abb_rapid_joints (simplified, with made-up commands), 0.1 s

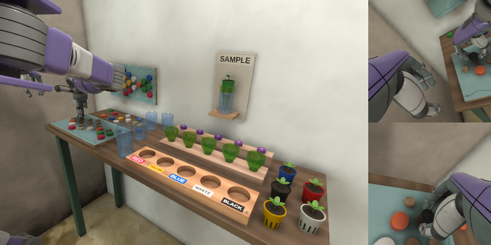R joints 96 -2 -92 71 -131 52 -142, 525 198 848, 0 0 -100, 71 70 0, 23, tips 15 27 124, 24 65 125, 6 66 125, -10 43 56. L joints 114 95 -95 134 59 -57 48, 414 331 967, 0 0 -100, -100 1 0, 33, tips 15 -23 124, 24 -70 125, 6 -71 126, -10 -41 65. Torso joints 430. Base. Camera -195 -610 1189, 89 29 -36, 32 -95 4
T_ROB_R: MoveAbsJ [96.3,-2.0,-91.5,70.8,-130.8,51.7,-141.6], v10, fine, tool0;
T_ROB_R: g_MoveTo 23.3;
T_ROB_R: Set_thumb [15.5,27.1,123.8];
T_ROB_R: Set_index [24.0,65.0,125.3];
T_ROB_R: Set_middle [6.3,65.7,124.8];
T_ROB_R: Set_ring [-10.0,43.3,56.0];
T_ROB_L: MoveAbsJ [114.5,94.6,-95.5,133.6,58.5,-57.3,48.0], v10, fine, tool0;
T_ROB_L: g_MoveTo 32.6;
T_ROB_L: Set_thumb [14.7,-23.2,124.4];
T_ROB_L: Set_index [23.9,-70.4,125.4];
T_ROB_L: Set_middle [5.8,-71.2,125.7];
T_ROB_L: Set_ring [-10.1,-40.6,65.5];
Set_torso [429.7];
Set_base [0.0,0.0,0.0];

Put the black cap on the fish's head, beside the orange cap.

T_ROB_R: MoveAbsJ [95.3,-2.3,-92.1,69.6,-131.4,50.5,-141.8], v60, fine, tool0;
T_ROB_R: g_MoveTo 9.1;
T_ROB_R: Set_thumb [15.5,30.1,123.8];
T_ROB_R: Set_index [24.0,63.0,125.3];
T_ROB_R: Set_middle [6.3,64.7,124.8];
T_ROB_R: Set_ring [-10.0,43.0,56.3];
T_ROB_L: Set_thumb [14.9,-23.2,124.4];
T_ROB_L: Set_ring [-10.1,-40.6,65.6];
Set_base [0.0,-0.1,0.0];
